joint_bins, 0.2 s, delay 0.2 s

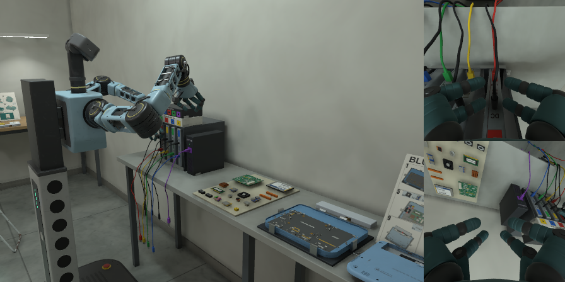R joints 139 90 -100 122 103 -91 -74, 419 -333 1121, 50 18 -85, -34 94 1, 36, tips 19 -26 111, 19 26 111, -19 18 131, -19 -19 131. L joints 110 37 -115 111 89 -69 -18, 477 117 894, 21 0 -98, 1 100 0, 25, tips 19 21 109, 19 -20 109, -19 -20 109, -19 20 109. Torso joints 633. Base. Camera -377 -1465 1324, 60 76 -24, 79 -62 -1

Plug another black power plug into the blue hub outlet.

128 128 128 128 128 128 128 83 128 128 128 128 128 128 128 128 128 128 128 128 143 151 136 148 133 117 118 53 128 128 128 128 128 128 128 129 128 128 128 128 128 128 128 128
